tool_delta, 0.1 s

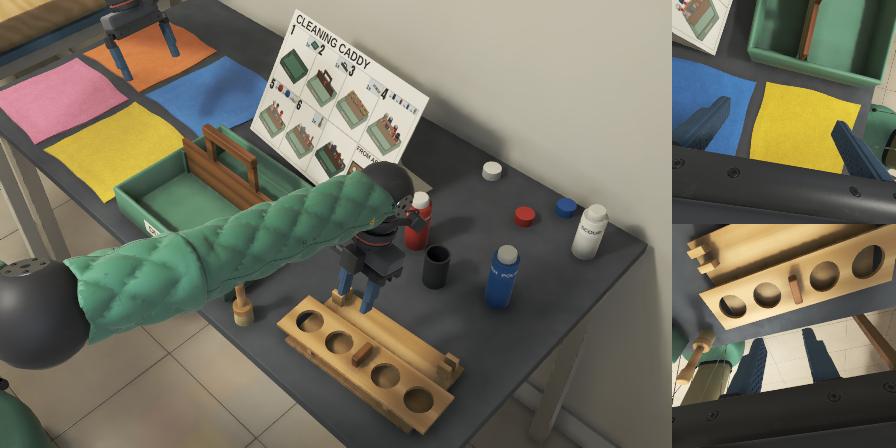R 28 952 746, -18 97 -16, 69 1 -72, 40. L -392 904 1330, 29 91 -28, -69 0 -72, 110. Base. Camera 1929, 0 72 69, 100 0 0

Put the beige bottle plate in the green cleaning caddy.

R505523540497498492500 L501500501 B500500500
